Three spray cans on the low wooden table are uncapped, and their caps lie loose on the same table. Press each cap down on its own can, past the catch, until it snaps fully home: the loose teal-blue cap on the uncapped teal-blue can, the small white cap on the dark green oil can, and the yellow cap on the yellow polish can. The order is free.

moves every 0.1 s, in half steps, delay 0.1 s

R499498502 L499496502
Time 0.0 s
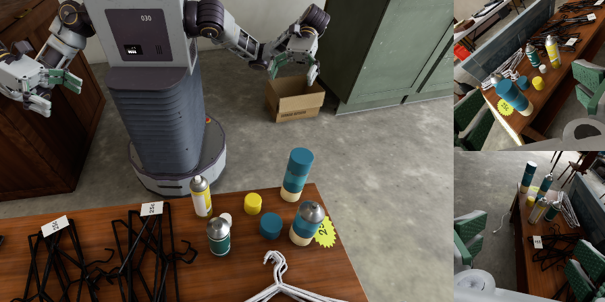C547 R388589384581555480482491402112e300629453 L547597414457546422416512553112e538633529

R499494502 L499492502
R499482502e500486500 L499482502e500484500
R497466501e500468500 L497466501e500468500
R497450503e500456500 L497452503e500454500
R498444504e500452496 L498444504e505452498
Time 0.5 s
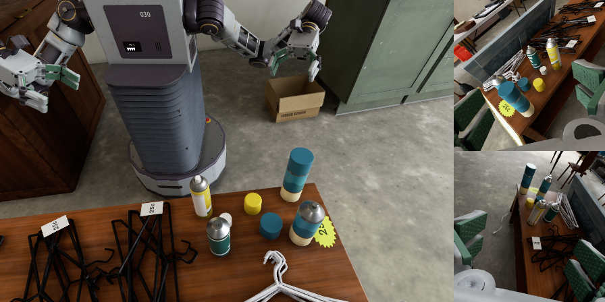C547 R388583384581555480482491402112e300623453 L547591414457546422416512553112e538628529

R499444502e500452494 L499444502e506452496
R499452502e501454498 L499450502e503454497
R499454502e500456500 L499452502e501454498
R498454504e500456500 L499452502e500454500
R497452501e500456500 L499452502e500456500
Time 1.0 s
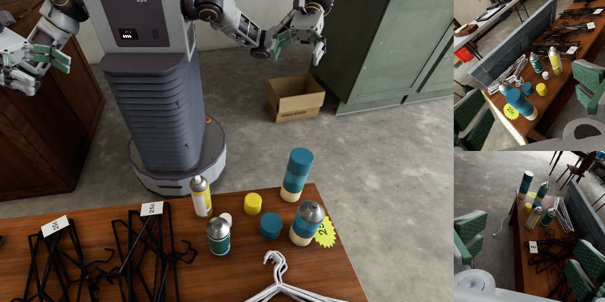C547 R388570384581555480482491402112e300611452 L547578414457546422416512553112e539615529

R497454501e500458500 L497456501e500456500
R499456502e500458500 L497456501e500456500
R498458504e501460503 L499456502e500458500
R498464504e500462506 L498462504e495458502
R497476501e500472506 L498476504e494470504
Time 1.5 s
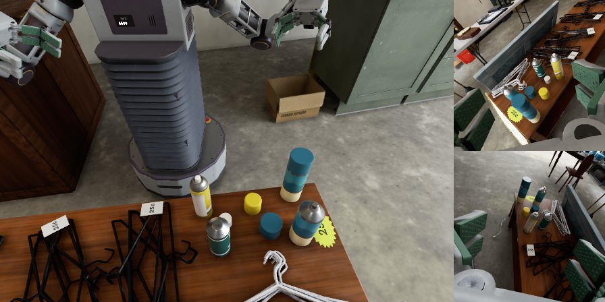C547 R388560384581555480482491402112e300600452 L547567414457546422416512553112e539604529

hold
hold
hold
hold
hold
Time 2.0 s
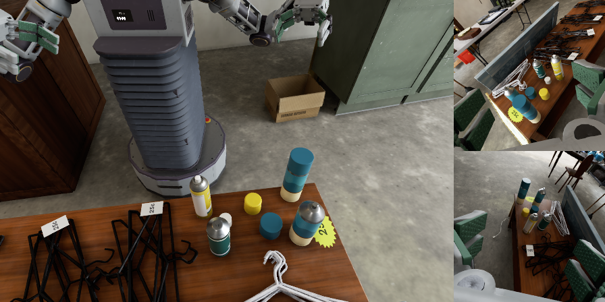C547 R388559384581555480482491402112e300598453 L547567414457546422416512553112e538603530

R498496504 L497508501490510483500
L497524501480520464500
L498536499472528452500
L498538499469532444500
L498540499468534441500
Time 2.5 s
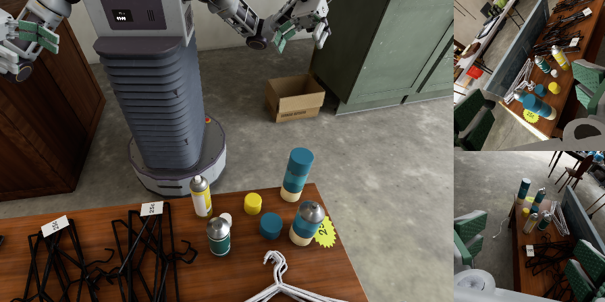C547 R388559384581555480482491402112e300598453 L547574414457545422437546562112e533608529

L496538498469534439500
L497538497468534441500
L497536497468534441500
L496536494469534439500
L494534493469534439500e482510501
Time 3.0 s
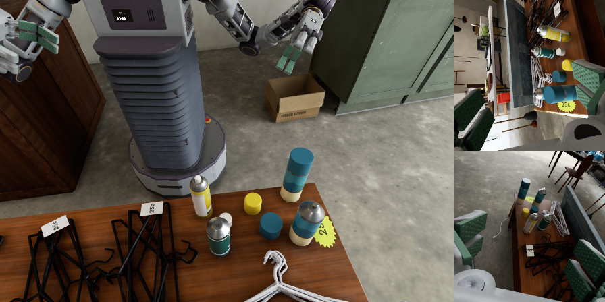C547 R388559384581555480482491402112e300598453 L546585413457545422491584554112e526614528

L494532493469534439500
L495532491467534439500
L495530491467534439500
L494530489467536439500
L492528488468536437500
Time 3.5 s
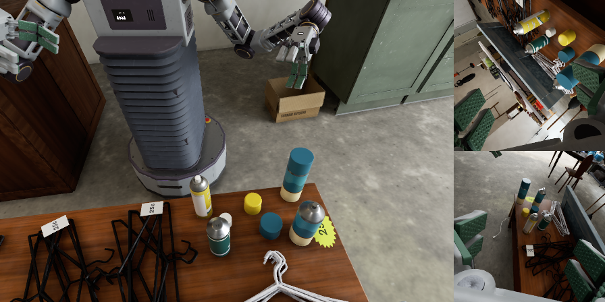C547 R388559384581555480482491402112e300598453 L545594410457545422551584520112e521617527

L493526486468536437500
L491524485468536437500
L492524484466536436500
L490522483466536436500
L491520481466536436500
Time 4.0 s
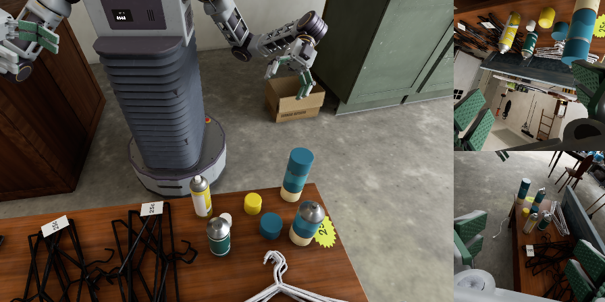C547 R388559384581555480482491402112e300598453 L542601405457546422588542476112e519619525

L489520480466538436500
L489518478464538435500
L488518476465538433500
L485516472464538429500
L484516470468540420500
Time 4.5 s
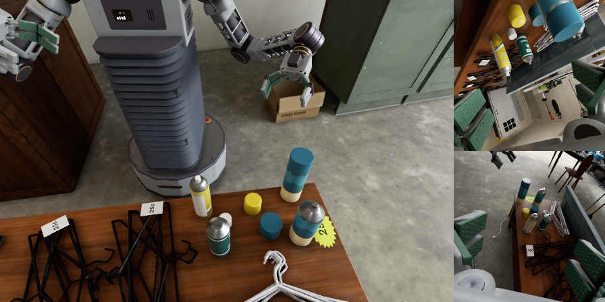C547 R388559384581555480482491402112e300598453 L540607398457547423578476443112e519619523

L483514469471542414500
L481512466474544411500
L482510465478544411500
L481506462480546412500
L480504459482550413500
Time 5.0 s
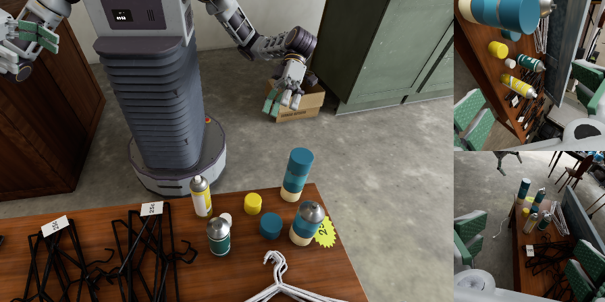C547 R388559384581555480482491402112e300598453 L535611389468559426510424435112e529614521

L478502459486552414500
L477500456488554415500
L475496455491556418500
L475494455494556422500
L477492456496556427500
